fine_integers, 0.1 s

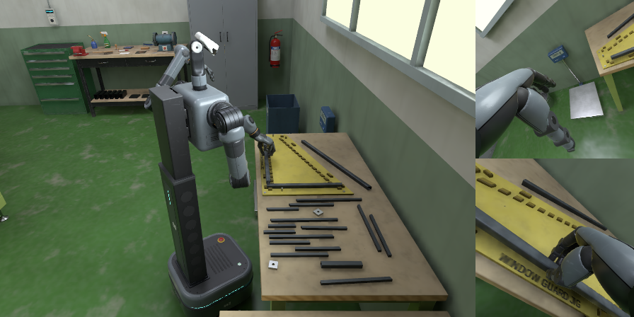R 398 -23 46, 0 -1 -100, 84 -54 0, 14, tips 16 33 123, 25 63 124, 6 63 124, -13 42 57. L 301 521 345, 6 -1 -100, -98 17 -6, 96, tips 17 13 122, 29 -106 123, 6 -107 125, -18 -107 121. Base. Camera -482 -1261 909, 42 75 -51, 86 -51 -4
39839,-2328,4585,27509,15053,-56,1355,1644,3317,12297,2498,6313,12440,560,6331,12419,-1349,4219,5666,30064,52077,34533,-20010,23706,-652,9600,1688,1267,12195,2906,-10601,12348,560,-10692,12459,-1799,-10702,12099,0,0,0

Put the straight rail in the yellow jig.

39704,-2595,4176,27507,15053,-52,18,2173,6696,10644,2309,4347,11679,560,4564,11585,-1326,4139,5711,30025,52057,34553,-20007,23703,-654,9600,1685,1263,12196,2906,-10598,12349,560,-10690,12459,-1799,-10703,12099,0,-1,-3
